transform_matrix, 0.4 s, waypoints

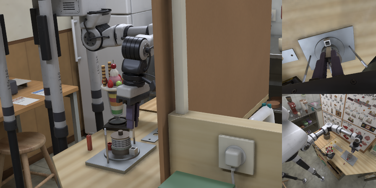R 581 -444 115, -8 -7 -99, -14 -99 8, 11. Base. Camera 1065 -1463 551, -39 87 -29, 92 39 -6
matrix: 0.987 -0.138 -0.084 0.581 -0.144 -0.987 -0.066 -0.444 -0.074 0.077 -0.994 0.115; gripper: 0.011
base: 0.000 0.000 0.000

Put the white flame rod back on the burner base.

matrix: 0.987 -0.138 -0.085 0.581 -0.144 -0.987 -0.067 -0.444 -0.074 0.078 -0.994 0.082; gripper: 0.000
